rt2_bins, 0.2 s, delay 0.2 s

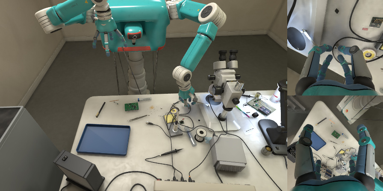R 408 -94 372, 0 0 -100, 0 100 0, 126, tips 0 -73 123, 72 0 123, 0 72 123, -72 0 123. L 492 306 50, -1 31 -95, 91 -40 -14, 24, tips 0 19 123, 19 0 123, 0 -18 123, -18 0 123. Camera 1135 58 760, -71 -1 -71, 2 100 -3

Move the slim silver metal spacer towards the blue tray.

0 128 128 128 128 128 128 0 128 128 128 128 128 128 128 128 128 128 128 128 129 129 119 128 128 128 206 128 128 128 128 128 128 128 128 128 128 128 128
